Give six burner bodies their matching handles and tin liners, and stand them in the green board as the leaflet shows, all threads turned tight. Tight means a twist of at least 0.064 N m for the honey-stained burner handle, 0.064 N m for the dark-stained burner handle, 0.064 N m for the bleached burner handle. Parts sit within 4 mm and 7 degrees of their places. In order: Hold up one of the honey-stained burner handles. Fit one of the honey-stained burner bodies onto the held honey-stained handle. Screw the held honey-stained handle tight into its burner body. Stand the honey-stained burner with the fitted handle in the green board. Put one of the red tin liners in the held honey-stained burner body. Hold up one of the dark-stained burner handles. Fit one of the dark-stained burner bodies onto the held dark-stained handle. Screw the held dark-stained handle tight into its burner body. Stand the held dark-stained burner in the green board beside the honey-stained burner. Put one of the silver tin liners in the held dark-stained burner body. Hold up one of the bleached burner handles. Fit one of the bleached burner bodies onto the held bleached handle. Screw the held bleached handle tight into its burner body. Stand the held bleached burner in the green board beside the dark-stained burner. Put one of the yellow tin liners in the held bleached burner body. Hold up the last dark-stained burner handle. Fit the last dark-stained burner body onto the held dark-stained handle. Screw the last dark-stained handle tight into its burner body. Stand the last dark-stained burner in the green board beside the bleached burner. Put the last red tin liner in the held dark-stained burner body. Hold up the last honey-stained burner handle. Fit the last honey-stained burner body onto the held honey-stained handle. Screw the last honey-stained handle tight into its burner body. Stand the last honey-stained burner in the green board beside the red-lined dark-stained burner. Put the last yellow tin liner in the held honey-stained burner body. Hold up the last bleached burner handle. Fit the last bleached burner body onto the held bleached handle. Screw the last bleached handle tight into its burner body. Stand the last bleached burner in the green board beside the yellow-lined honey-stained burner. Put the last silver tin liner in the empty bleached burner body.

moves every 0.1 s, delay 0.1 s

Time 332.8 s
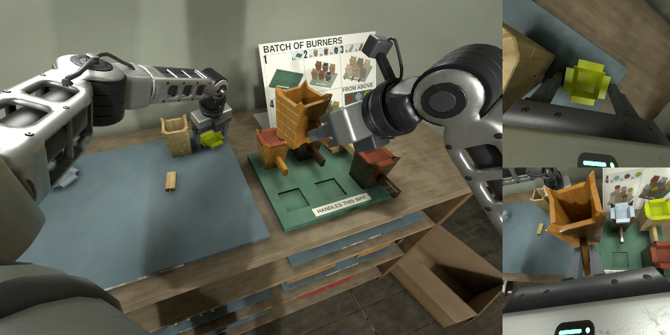C545 R533566335463571560587502550013e592570258 L471620398484597520578500562087e445542328 E526545

L500500500
hold
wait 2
L501482499
L503464497
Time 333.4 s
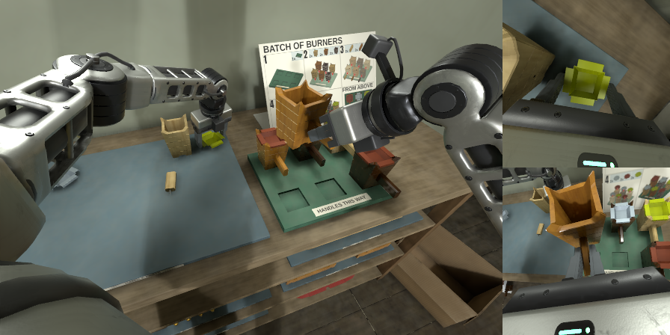C545 R533566335463571560587503550013e592570258 L471619398484597520579500562077e445542328 E526545

R500499499 L508451492500501500500
L514448486500502500500
L521448481500502501500
L526449476499502501500e498471498
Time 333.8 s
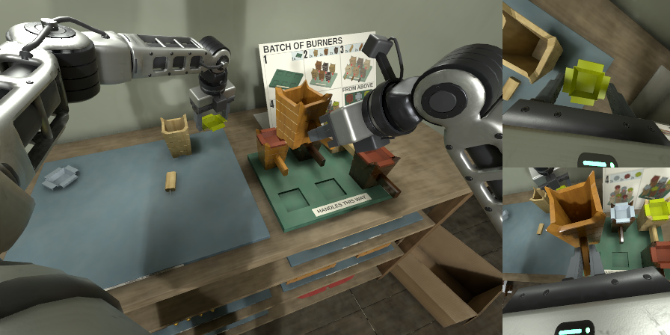C545 R533566334463571560587503550013e592570258 L477596392485596522580499560077e438529327 E526545

L529451474499502501500
L531452472499502500500
L531453472499503500500
L531453472499503500500
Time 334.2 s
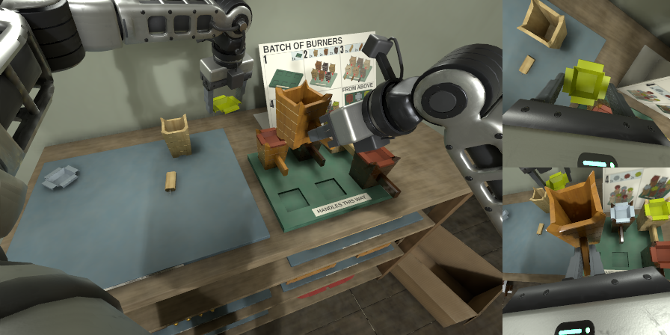C545 R533566334463571560587503550013e592570258 L488577382485596522582500558077e439521327 E526545

L531454472499503501500
L531454471
L533455471499502500500
L534458469499503500500
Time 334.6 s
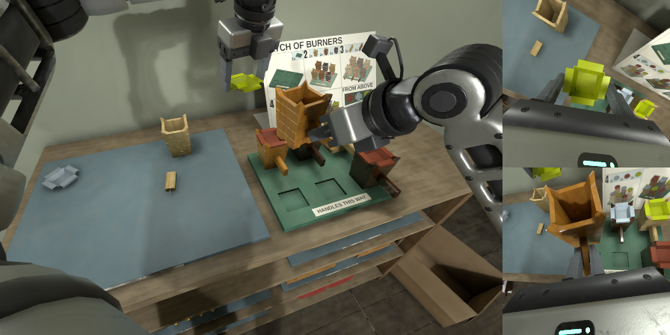C545 R533566334463571560587502550013e592570258 L501558370485596521584501555077e444512325 E526545

L537465466
L540473464500502500500e530480493
L540485464500502500500
L536495467499502500500
